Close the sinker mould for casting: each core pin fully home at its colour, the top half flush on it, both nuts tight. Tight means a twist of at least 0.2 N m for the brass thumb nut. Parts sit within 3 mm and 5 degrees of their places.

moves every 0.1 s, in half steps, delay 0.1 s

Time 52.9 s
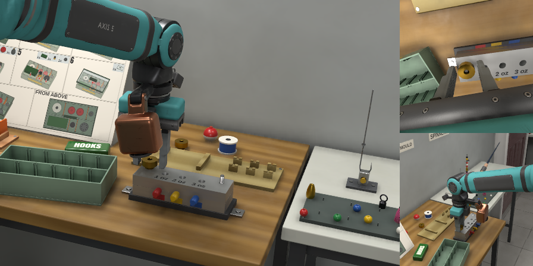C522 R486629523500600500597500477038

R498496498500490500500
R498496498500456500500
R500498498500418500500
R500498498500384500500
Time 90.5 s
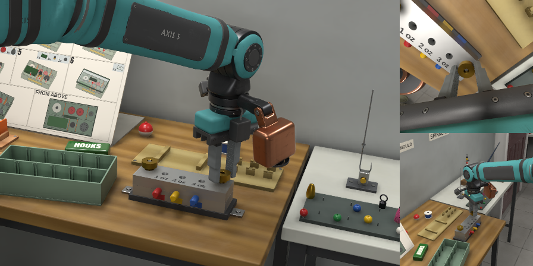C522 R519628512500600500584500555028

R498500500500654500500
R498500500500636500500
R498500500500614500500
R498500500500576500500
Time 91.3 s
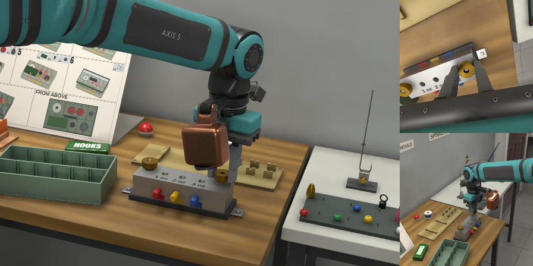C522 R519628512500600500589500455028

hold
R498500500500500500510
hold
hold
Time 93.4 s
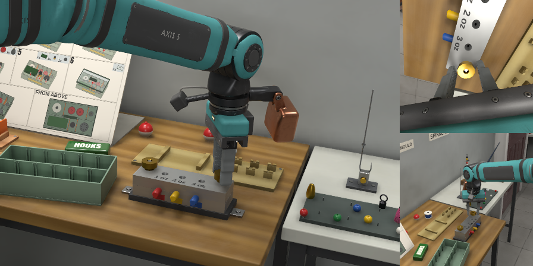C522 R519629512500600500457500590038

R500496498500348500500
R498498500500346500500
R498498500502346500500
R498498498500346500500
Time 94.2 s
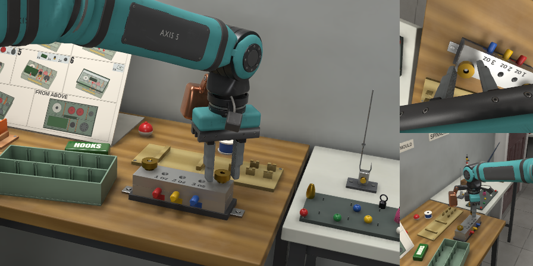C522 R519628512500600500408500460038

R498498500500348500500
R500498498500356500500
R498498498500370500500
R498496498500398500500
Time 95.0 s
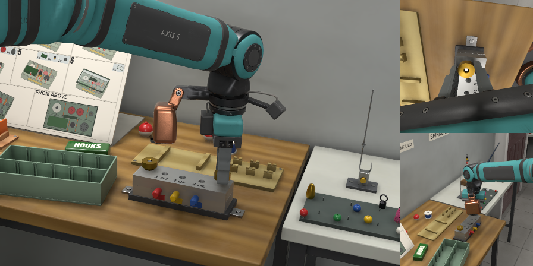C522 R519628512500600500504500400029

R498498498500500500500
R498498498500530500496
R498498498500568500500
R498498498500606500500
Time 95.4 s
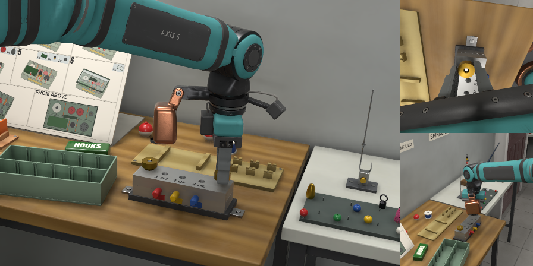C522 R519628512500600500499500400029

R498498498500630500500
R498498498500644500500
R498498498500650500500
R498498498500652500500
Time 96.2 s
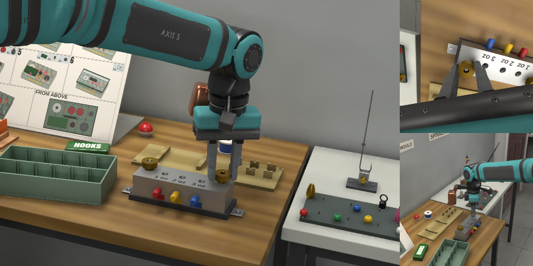C522 R519629512500600500400500503029

R498498498500652500500
R498498498500652500500
R498498498500652500500
R498498498500652500500
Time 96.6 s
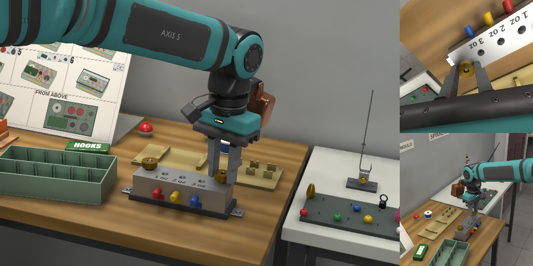C522 R519629512500600500426500567029

R498498498500652500500
R498498498500652500500
R498498498500652500500
R498498498500652500500
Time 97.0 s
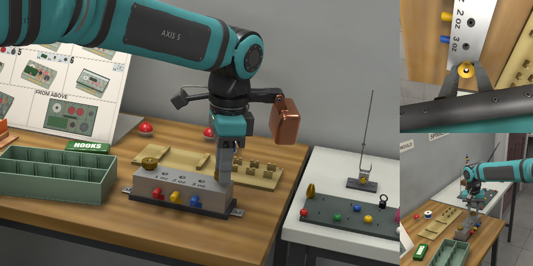C522 R519629512500600500508500600029

R498498500500652500500
R498498500500652500500
R498498500500652500500
R498498500500650500500
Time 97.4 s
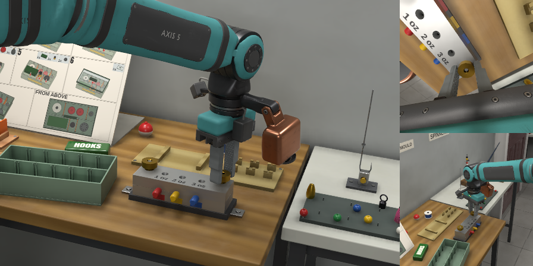C522 R519629512500600500578500563029

R498498500500650500500
R498498500500650500500
R498498500500636500500
R498498500500616500500
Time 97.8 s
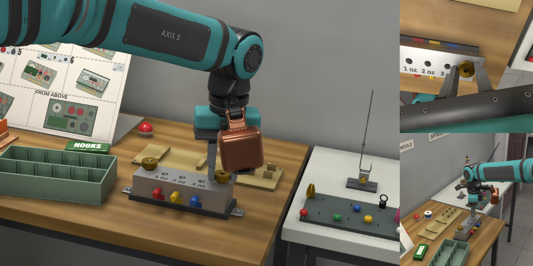C522 R519629512500600500599500489029

R498498500500580500500
R498498500500546500500
hold
hold
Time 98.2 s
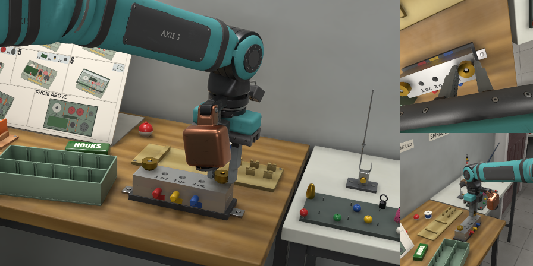C522 R519629512500600500590500456029

hold
hold
R498498500500500500510
R498498500500500500509
hold
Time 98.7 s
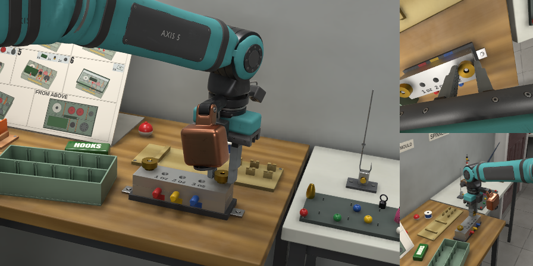C522 R519629512500600500589500455039

hold
R500498498500498500500
R500498498500472500500
R500498498500436500500
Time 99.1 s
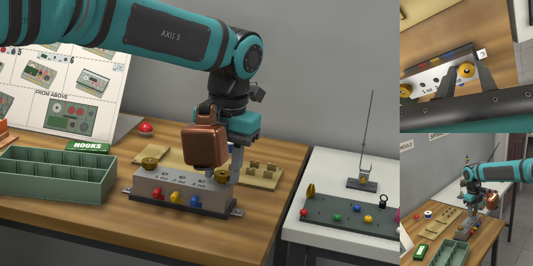C522 R519629512500600500590500457038

R498496498500398500500
R498496498500374500500
R498496500500360500500
R498498500500354500500
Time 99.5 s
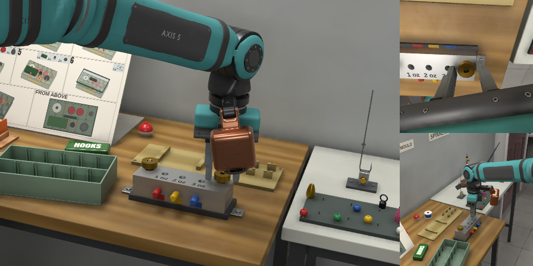C522 R519629512500600500599500515038

R498498500500352498500
R498498498500350498500
R498498498500350498500
R498498498500350500500
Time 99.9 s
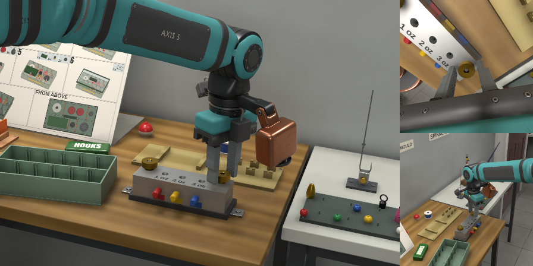C522 R519629512500600500559500581038

R498498500500350500500
R500498500500350500500
R500498500502350500500
R500498498502350500500
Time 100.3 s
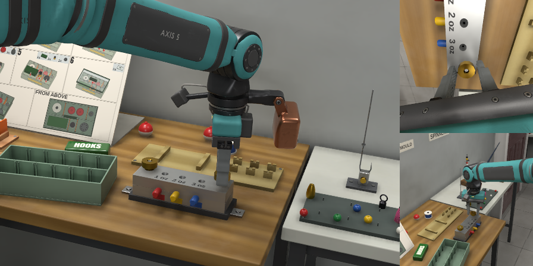C522 R519629512500600499492501600038

R498498498500350500500
R498496498500350500500
R498496500500350500500
R498498500500350500500
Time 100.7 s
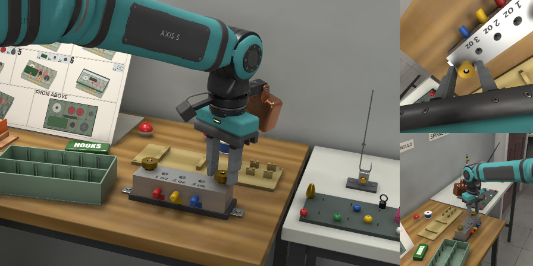C522 R519629512500600500417500556038

R498498500500352500500
R498498498500352500500
R500498498500350500500
R500498498500350502500
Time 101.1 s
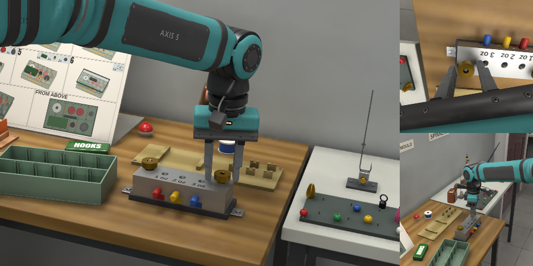C522 R519629512501600500402501479038

R500498498500350502500
R498498500500350502500
R498498500500350500500
R498498500500356500500
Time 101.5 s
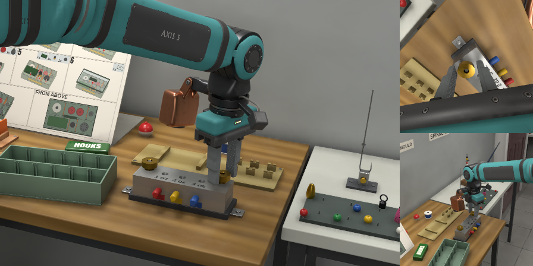C522 R519629512500600500447500415038

R498498498500366500500
R498496498500390500500
R498496498500420500488
R500496500500452500500
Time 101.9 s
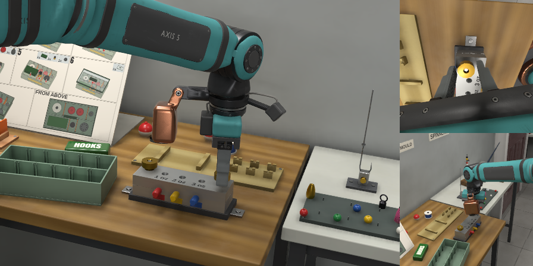C522 R519629512500600500508500400029

hold
R500498500500514500500
R500498500500558500496
R500498500500602500500
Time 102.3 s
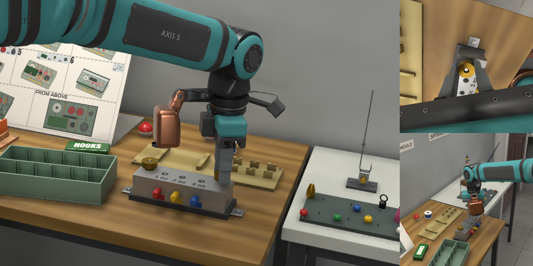C522 R519629512500600500509500400029

R500498498500630500500
R500498498500646500500
R498498498500654500500
R498498498500656500500
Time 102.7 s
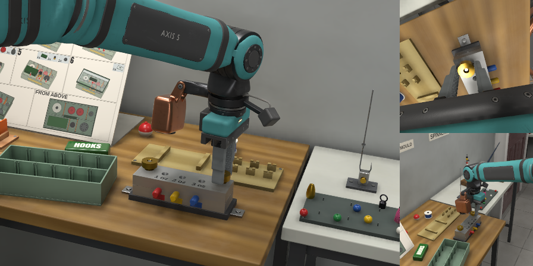C522 R519629512500600500441500419029

R498498498500658500500
R498498498500656500500
R498498498500658500500
R498498498500656500500
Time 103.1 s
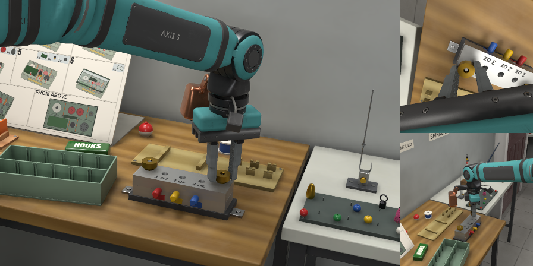C522 R519629512500600500401500489029

R498498498500658500500
R498498498500656500500
R498498498500658500500
R498498498500658500500
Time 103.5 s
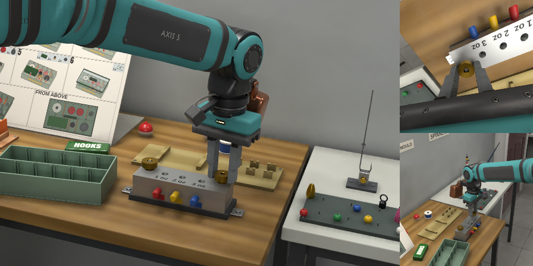C522 R519629512500600500425500566029

R498498498500658500500
R498498498500656500500
R498498498500656500500
R498498498500656500500
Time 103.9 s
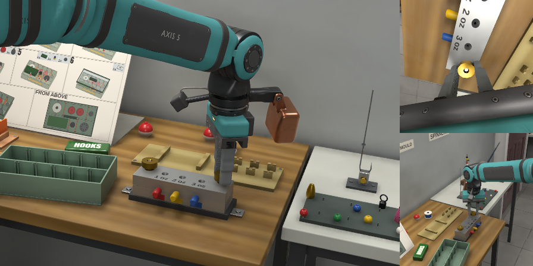C522 R519629512500600500488500599029

R498498500500656500500
R498498500500656500500
R498498500500654500500
R498498500500654500500
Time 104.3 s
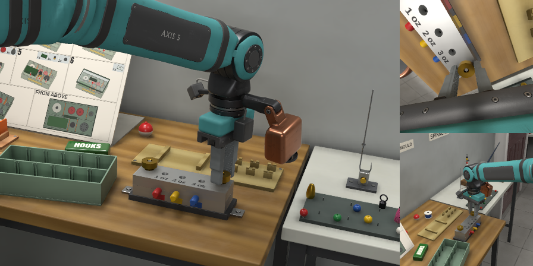C522 R519629512500600500573500568029

R498498500500654500500
R498498500500656500500
R498498500500644500500
R498498500500624500500
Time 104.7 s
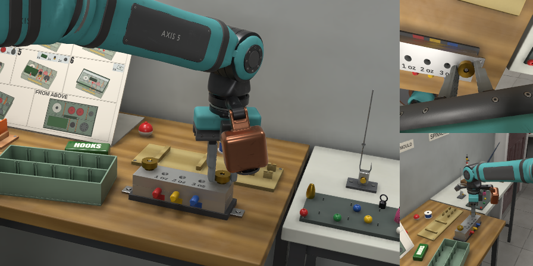C522 R519629512500600500600500493029

R498498500500590500500
hold
R498498500500524500500
hold
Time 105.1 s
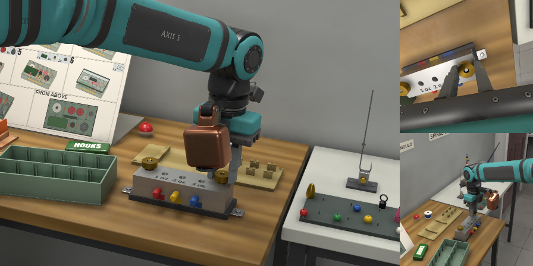C522 R519629512500600500590500456029

hold
hold
hold
R498498500500500500510
R498498500500500500509
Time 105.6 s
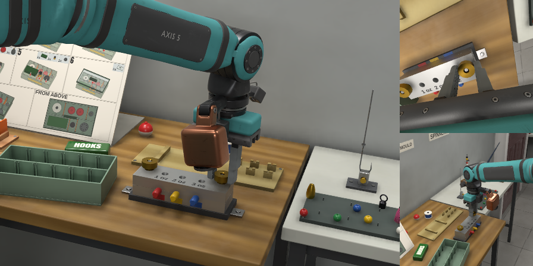C522 R519629512500600500589500455029

hold
hold
R500498498500480500500
R500498498500446500500
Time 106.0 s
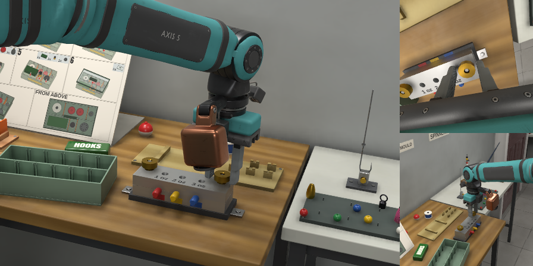C522 R519629512500600500589500455038

R500498498500408500500
R498498500500378500500
R498496500500360500500
R498496500500350498500
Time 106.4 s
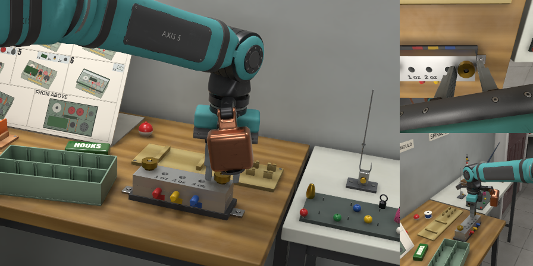C522 R519629512500600500600500501038

R498498498500348498500
R498498498500346500500
R498498498500346500500
R500498500500346500500
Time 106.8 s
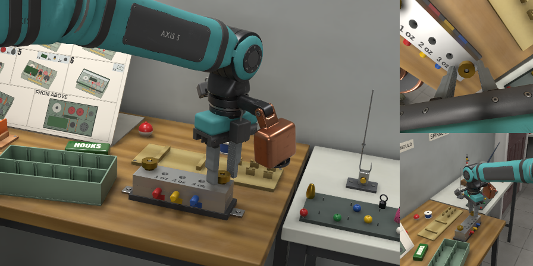C522 R519629512500600499568500573038

R498498500502346500500
R498498500502346500500
R498498498502346500500
R498496498500348500500
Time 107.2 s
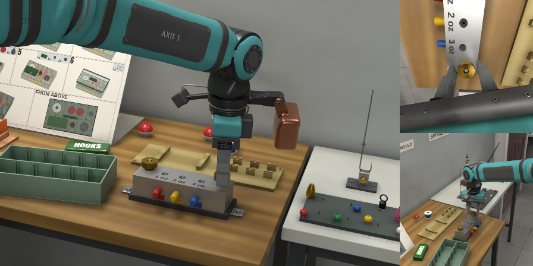C522 R519629512500600500493500600038

R500496498500348500500
R500498500500348500500
R500498500502346500500
R498498498502346500500
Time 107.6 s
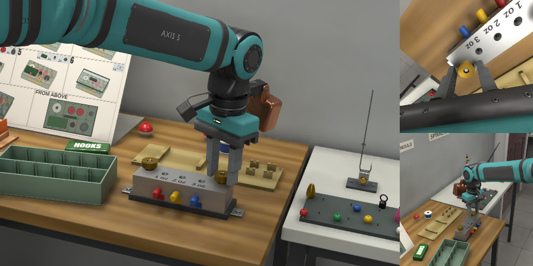C522 R519629512500600500416500555038

R498498498502346500500
R498498498500346500500
R498498500500346500500
R498498500500346500500
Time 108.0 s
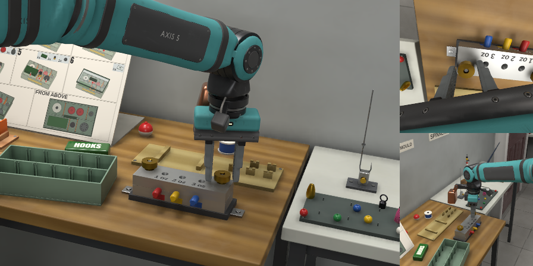C522 R519629512500600500403500475038

R498498500500352500500
R500498498500364500500
R500498498500388500500
R500498498500418500500
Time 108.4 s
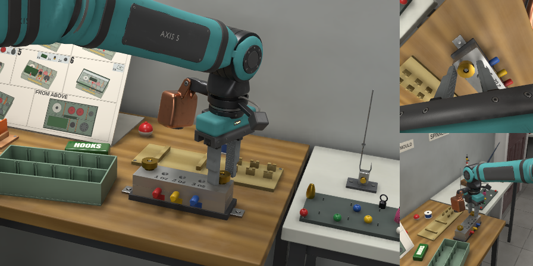C522 R519629512500600500446500416038

R498496500500450500488
hold
hold
hold
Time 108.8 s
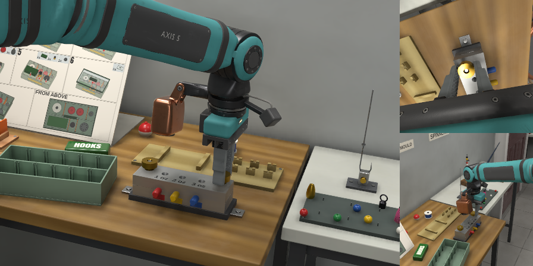C522 R519629512500600500465500406028

R498496498500518500497
R498496498500556500497
R498498498500596500497
R498498500500626500500
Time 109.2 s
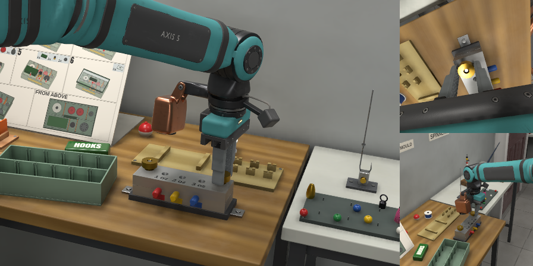C522 R519629512500600500446500416028

R498498500500640500500
R498498500500648500500
R498498500500650500500
R498498500500652500500
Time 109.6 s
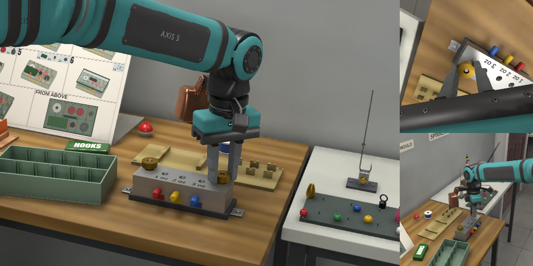C522 R519629512500600500403500477028

R498498500500652500500
R498498500502652500500
R498498500502652500500
R498498500502652500500
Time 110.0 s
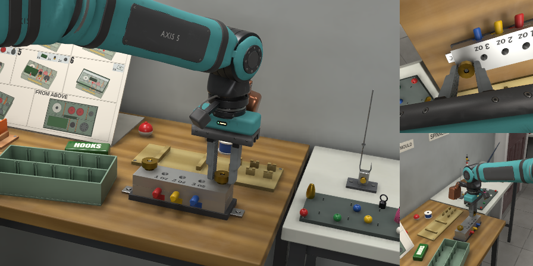C522 R519629512500600500416500555028

R498498500500652500500
R498498500500652500500
R498498500500652500500
R498498498500652500500
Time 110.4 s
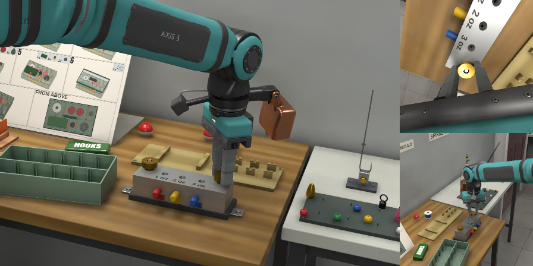C522 R519629512500600500483500598028

R498498498502652500500
R498498498500652500500
R498498498500652500500
R498496500500652500500
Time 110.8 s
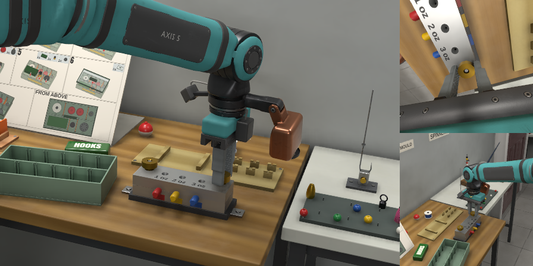C522 R519629512500600500560500580028

R498496500500652500500
R498498500500652500500
R498498498500652500500
R498498498500640500500
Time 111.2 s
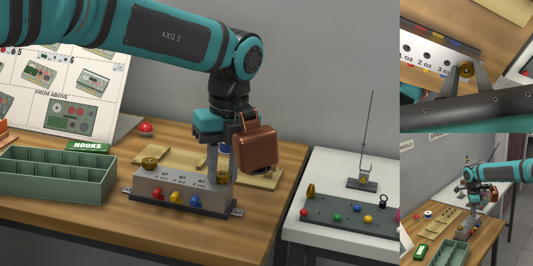C522 R519629512500600500599500512028

R498498498500620500500
R498498498500588500500
R498496498500552500500
hold
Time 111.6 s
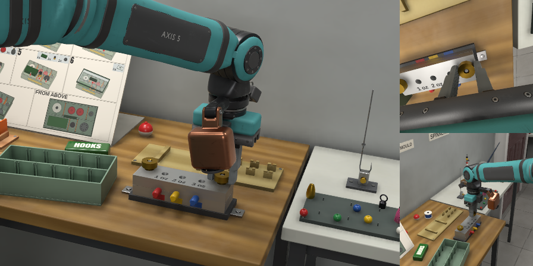C522 R519629512500600500592500461028

hold
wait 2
R498496498500500500500
hold
R498496498500500500509
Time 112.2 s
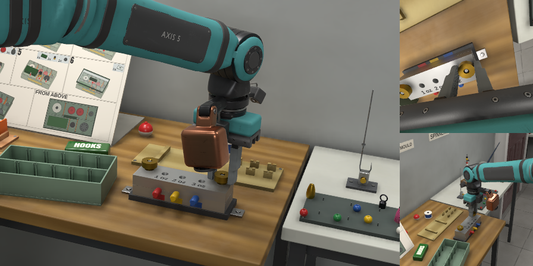C522 R519629512500600500589500455028

hold
hold
hold
R500500500500480500500
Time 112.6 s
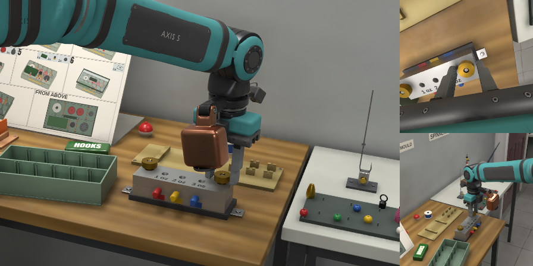C522 R519629512500600500589500455037

R498498500500444500500
R498498500500406500500
R498498500500376500500
R498498500500358498500
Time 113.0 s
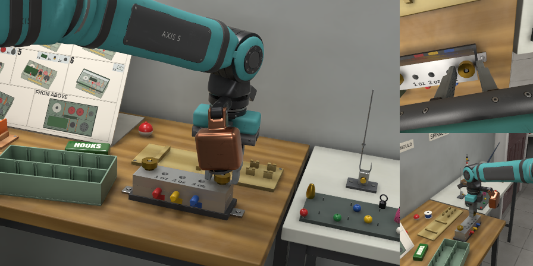C522 R519629512499600500600501492037

R498498498500350498500
R498498498500346498500
R498498498500344500500
R500498500500344500500
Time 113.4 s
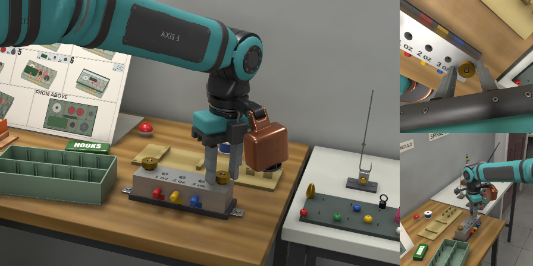C522 R519629512500600500575500567037

R500498500500344500500
R500496500500346500500
R498496498500346500500
R498496498502346500500
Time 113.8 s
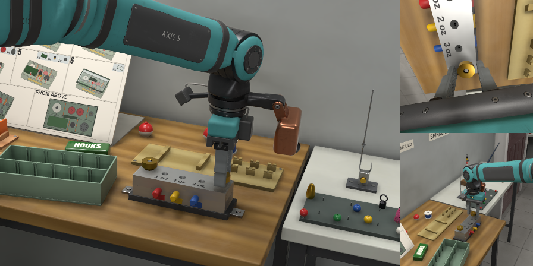C522 R519629512500600499501501600037

R498498498502344500500
R498498498502344500500
R498498500500344500500
R498498500500346500500
